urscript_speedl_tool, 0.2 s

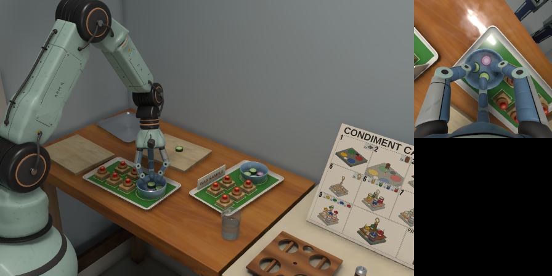R -149 803 1219, 6 93 -36, -93 19 33, 29, tips 0 -23 147, 20 12 147, -19 11 146. Base. Camera 1663, 1 48 88, 100 -3 0

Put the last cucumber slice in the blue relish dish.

speedl(in_tool([-0.142, 0.000, -0.130, -0.13, -0.18, -0.01]), a=5)
rq_move(201)
set_thumb([0.000, -0.005, 0.000])
set_index([0.000, 0.000, 0.000])
set_middle([0.000, 0.000, 0.000])
set_base([0.000, 0.000, 0.00])
